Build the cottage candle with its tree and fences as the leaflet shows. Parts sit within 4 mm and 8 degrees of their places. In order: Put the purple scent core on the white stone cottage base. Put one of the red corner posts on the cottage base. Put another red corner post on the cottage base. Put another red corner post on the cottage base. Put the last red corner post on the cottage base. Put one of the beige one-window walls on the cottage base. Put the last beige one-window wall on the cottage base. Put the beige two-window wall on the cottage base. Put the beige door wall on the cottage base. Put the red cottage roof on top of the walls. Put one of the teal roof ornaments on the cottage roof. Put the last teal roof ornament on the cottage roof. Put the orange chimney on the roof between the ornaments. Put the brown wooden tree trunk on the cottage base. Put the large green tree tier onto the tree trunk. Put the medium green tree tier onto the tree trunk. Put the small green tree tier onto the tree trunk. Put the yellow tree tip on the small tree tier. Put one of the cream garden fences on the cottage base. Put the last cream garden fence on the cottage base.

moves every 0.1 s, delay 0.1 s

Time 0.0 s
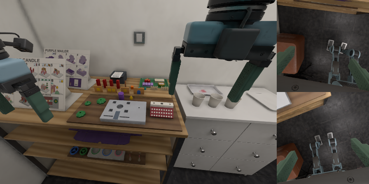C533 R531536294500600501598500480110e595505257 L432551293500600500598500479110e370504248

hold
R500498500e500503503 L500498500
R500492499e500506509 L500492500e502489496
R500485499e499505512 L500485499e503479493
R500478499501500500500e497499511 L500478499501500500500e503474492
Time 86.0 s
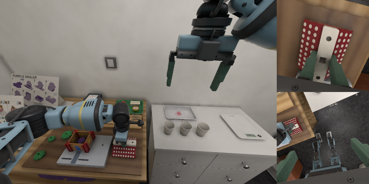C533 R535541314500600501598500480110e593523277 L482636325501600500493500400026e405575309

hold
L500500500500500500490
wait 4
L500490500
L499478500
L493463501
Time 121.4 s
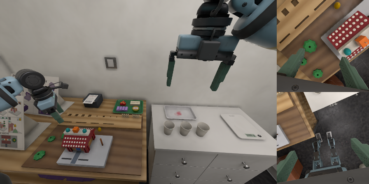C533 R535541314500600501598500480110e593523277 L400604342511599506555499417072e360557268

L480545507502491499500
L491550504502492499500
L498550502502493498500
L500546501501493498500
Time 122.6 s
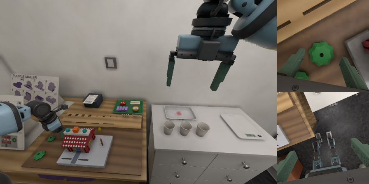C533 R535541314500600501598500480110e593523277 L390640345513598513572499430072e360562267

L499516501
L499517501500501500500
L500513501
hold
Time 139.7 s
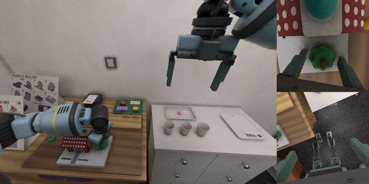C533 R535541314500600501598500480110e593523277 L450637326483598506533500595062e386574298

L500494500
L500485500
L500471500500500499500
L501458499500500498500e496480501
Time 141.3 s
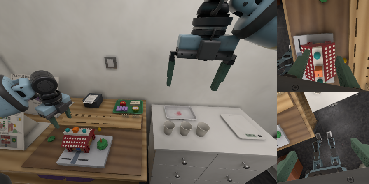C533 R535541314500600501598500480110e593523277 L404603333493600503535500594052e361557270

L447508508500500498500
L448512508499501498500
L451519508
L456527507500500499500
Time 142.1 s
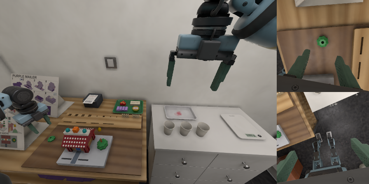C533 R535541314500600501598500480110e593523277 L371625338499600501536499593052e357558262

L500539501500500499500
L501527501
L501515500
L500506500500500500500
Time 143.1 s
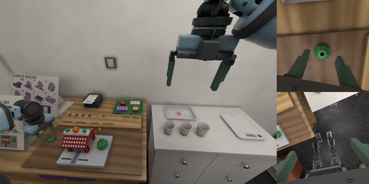C533 R535541314500600501598500480110e593523277 L371640339500600501536499593052e359562265

L501518499499501500500
L501512501
L500507499500500500500
hold
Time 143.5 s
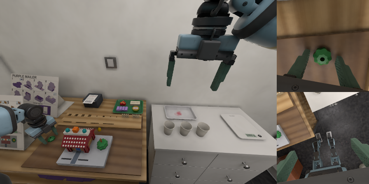C533 R535541314500600501598500480110e593523277 L371646338500600500537500593052e360563267

hold
L500500500500500500478
hold
hold
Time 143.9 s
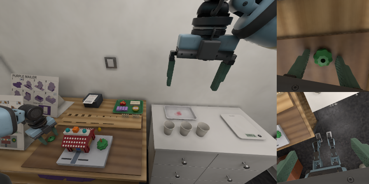C533 R535541314500600501598500480110e593523277 L371647338500600500537500593044e360563267

hold
hold
L500500500500500500493
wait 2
L500490500500501500500
L500478500500502500500
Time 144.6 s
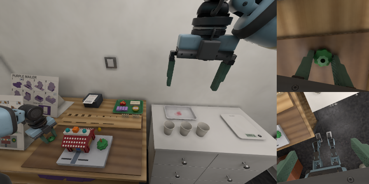C533 R535541314500600501598500480110e593523277 L371647338500600500537500593036e360563267

L500463500500503500500
L501453500500505500500
L502448499500506500500
L506449498499506499500
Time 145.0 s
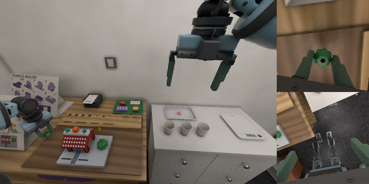C533 R535541314500600501598500480110e593523277 L371632338500600501541499591036e358559263

L516452497499505499500
L527457496499505500500
L537467495500506500500
L544475494500506500500
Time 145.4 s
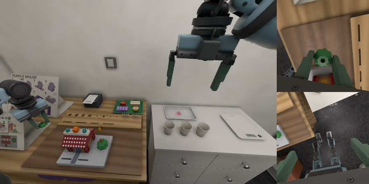C533 R535541314500600501598500480110e593523277 L379610337500600501549499587036e357556262

L548483493500505500500
L551488493500505500500
L552493493499506499500e509500520
L552495493499506499500e511499522
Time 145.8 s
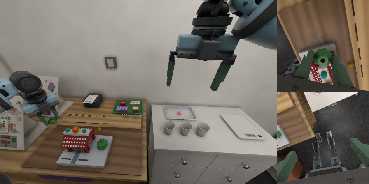C533 R535541314500600501598500480110e593523277 L400603334500600501556499583036e360557269

L553494492500505500500
L552495492500505500500
L552497492500506500500
L552498493500506500500
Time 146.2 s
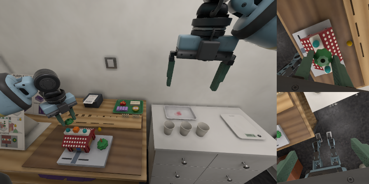C533 R535542314500600501598500480110e593523277 L420601331500600501562500578036e365557277

L551504493500505499500
L549513493500505499500e524505528
L541526494500506500500
L531536496500506500500
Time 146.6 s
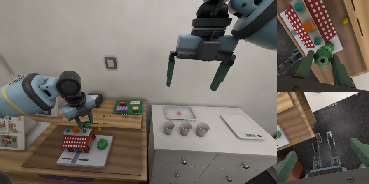C533 R535541314500600501598500480110e593523277 L444604327500600501569499572036e377561292

L517542498500505500500
L506542499500504500500
L501531500500503500500
L500519500
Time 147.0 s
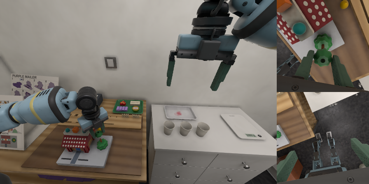C533 R535541314500600501598500480110e593523277 L451621326500600500574500567036e380568294

L500509500
hold
hold
hold
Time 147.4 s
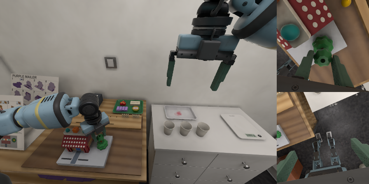C533 R535541314500600501598500480110e593523277 L451625326500600500575500567036e380568294

L499503500500501499500
L499505500
L499505500
L499505500
L500507500
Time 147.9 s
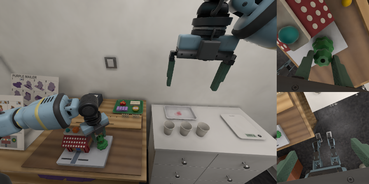C533 R535541314500600501598500480110e593523277 L451627326501600500575499566036e379569293

L500510500
L500513500
L500513500
L500510500
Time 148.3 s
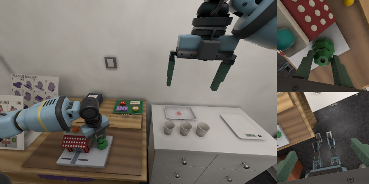C533 R535541314500600501598500480110e593523277 L450631326501600500575499566036e380571293

L500507500
hold
hold
hold
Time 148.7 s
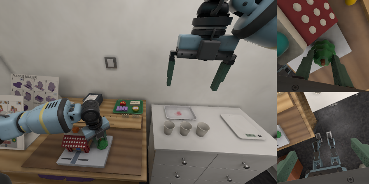C533 R535541314500600501598500480110e593523277 L451633326501600500575499566036e380572293

L500501500500500500516
hold
hold
hold
L501495500
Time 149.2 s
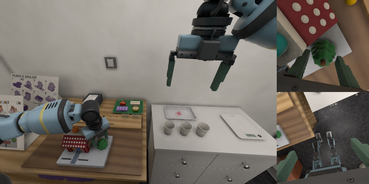C533 R535541314500600501598500480110e593523277 L450634326501600500575499566052e380572293

L500487500e499491501
L501481506500504499500
L503480514498510498500
L504486522497515498500
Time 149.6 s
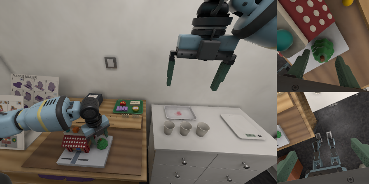C533 R535541314500600501598500480110e593523277 L451629327502600500577498564052e380569294

L505494529497517498500
L505502531497517499500
L504506531497517499500
L500507530497517499483
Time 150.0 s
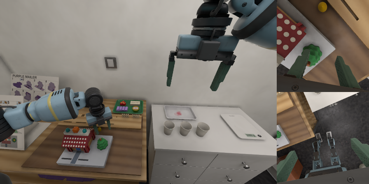C533 R535541314500600501598500480110e593523277 L453626339504600495590499545052e386569299

L494508530497517499500
L485507524497517499500
L476507516497517499500
L471509509497517499500
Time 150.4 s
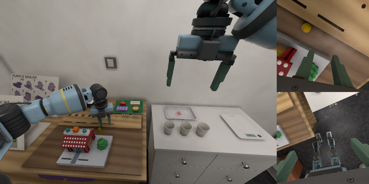C533 R535541314500600501598500480110e593523277 L450629351503599489598499521035e392570303

L470512504497516500500e494499496
L477514502497513500500e496500498
L488514501498509500500
L495512500
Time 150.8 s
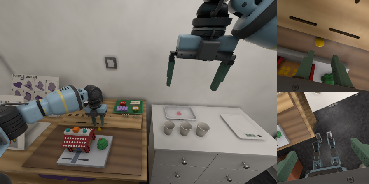C533 R535541314500600501598500480110e593523277 L439634354501599484600499498035e390570302

L499505501
hold
hold
hold
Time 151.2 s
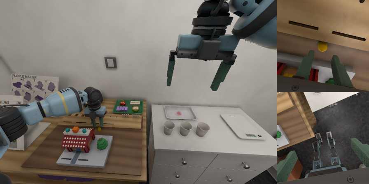C533 R535541314500600501598500480110e593523277 L437637353500599483600499494035e390571302

L499507501500501501500
L498513501
L499519501
L499519501
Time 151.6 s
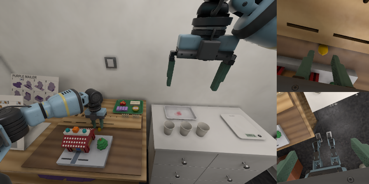C533 R535541314500600501598500480110e593523277 L437642354499599483600500493035e391573302

L500516500
L500510500
hold
L500501500
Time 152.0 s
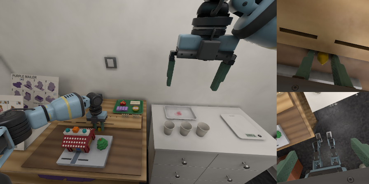C533 R535541314500600501598500480110e593523277 L437647354499599483600500494035e392575302

L500501500500500500478
hold
hold
hold
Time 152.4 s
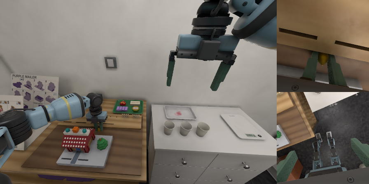C533 R535541314500600501598500480110e593523277 L437647354499599483600500494020e392576302

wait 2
L501490499
L504479498
L514469493
L525466486e500486503
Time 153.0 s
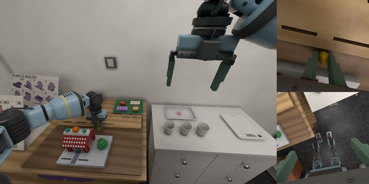C533 R535541314500600501598500480110e593523277 L438643353499599483600500493020e392574302

L534470480e504488505
L538476475e506493505
L532481467e500496501
L519481462
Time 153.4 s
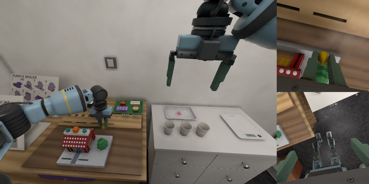C533 R535541314500600501598500480110e593523277 L451630346499599484600500493020e393570304

L501485462
L487491465
L485499475
L491504486
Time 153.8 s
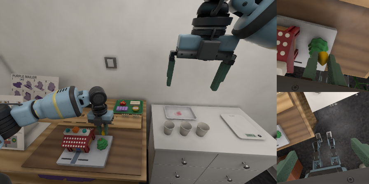C533 R535541314500600501598500480110e593523277 L453624330499599484600500493020e386568299

L496505494
L499502499
hold
L500500501500500499500
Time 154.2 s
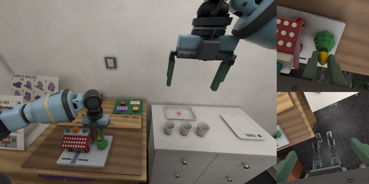C533 R535541314500600501598500480110e593523277 L450625326499599483600500493020e383568297

hold
L500500500
L500500500
L500502500
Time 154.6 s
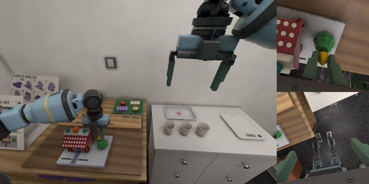C533 R535541314500600501598500480110e593523277 L450625326500599483600499494020e383568297

L499505501
L499506501
L500505501
L500505500
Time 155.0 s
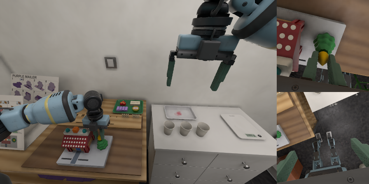C533 R535541314500600501598500480110e593523277 L450627326500599483600499494020e383569297

L500506499
L501506499
L501505500
hold
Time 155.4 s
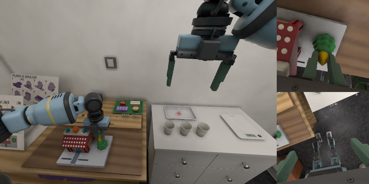C533 R535541314500600501598500480110e593523277 L451629326500599483600499494020e383570297

L500501500
hold
hold
L500501500500500500516
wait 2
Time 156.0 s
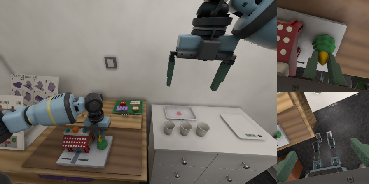C533 R535541314500600501598500480110e593523277 L451629326500599483600499494021e383570297

hold
L500494500
L500485500
L505477505501500500500
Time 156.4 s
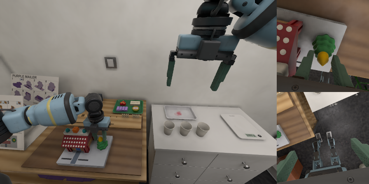C533 R535541314500600501598500480110e593523277 L451629326500599483600499494036e383570297

L513475514503500500500e511488511
L522482526505500500500
L531494536507500500500
L536504541508500500500
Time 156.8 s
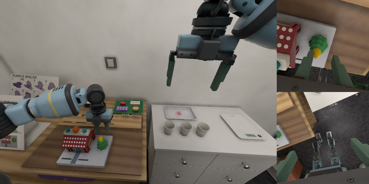C533 R535541314500600501598500480110e593523277 L456619332500599487600499494036e388566301

L537509543509500499500
L537511543509500499522
L537512542509500500500e542502516
L537512542509500500500e544501514
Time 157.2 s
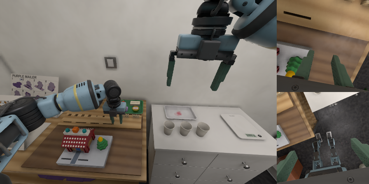C533 R535541314500600501598500480110e593523277 L471622350501600499600499494041e405568310

L537512543509500499500e546502511
L536513542509500499500
L533513539509500499500
L526513530507500499500
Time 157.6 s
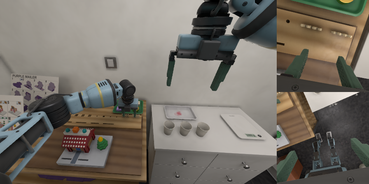C533 R535541314500600501598500480110e593523277 L487627368501599511600499494058e424569315

L517511520
L508508511502500500500
L503504504
L500501501501500500500
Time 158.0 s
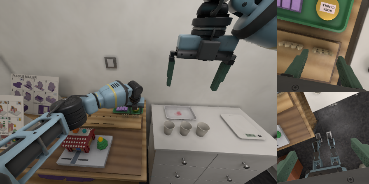C533 R535541314500600501598500480110e593523277 L495632377502599517600499494058e437571316

hold
L500501500
hold
hold
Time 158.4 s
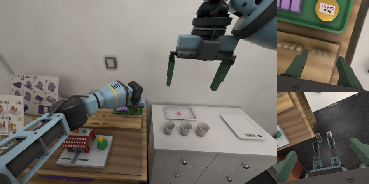C533 R535541314500600501598500480110e593523277 L495632377502598517600499494058e438571316

hold
L500500500
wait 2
L500506500
L500513501
L500518501
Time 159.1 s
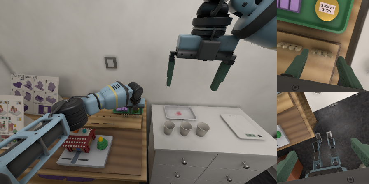C533 R535541314500600501598500480110e593523277 L496634378502598517600499494058e438571315

L500518500
L500515500
L500509500
L500504500
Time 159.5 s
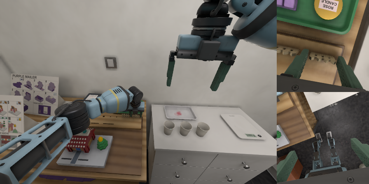C533 R535541314500600501598500480110e593523277 L496641378502598517600499494058e440575314

hold
hold
L500500500500500500484
hold
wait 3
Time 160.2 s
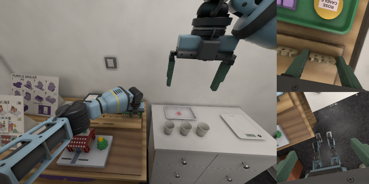C533 R535541314500600501598500480110e593523277 L496642378502598517600499494050e440576314

L500501500
hold
L500501500500500500492
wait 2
L500490499
L497479497
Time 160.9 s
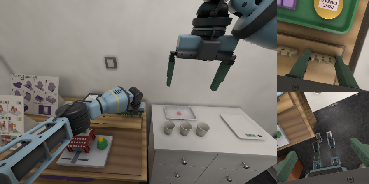C533 R535541314500600501598500480110e593523277 L496640377502598517600499494049e439575315

L487470489e471484504
L475468480e455483501
L466470473e446486497
L463473470e446489493
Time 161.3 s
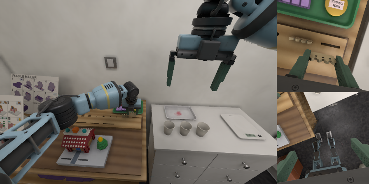C533 R535541314500600501598500480110e593523277 L488629372502598518600499494049e428570315

L461478468e448491489
L461477468e450490485
L461477467e452490482
L460480467e455491480
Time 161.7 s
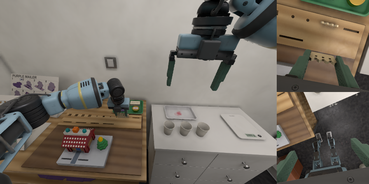C533 R535541314500600501598500480110e593523277 L472618358502598519600499494049e406566311

L460479468e457490477
L461479468e458489474
L461478467
L461479467499500500500
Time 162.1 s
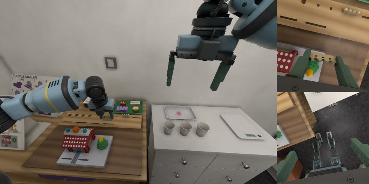C533 R535541314500600501598500480110e593523277 L455610345502598519600499494049e387562301

L460479468
L460479468
L461478468
L461479468
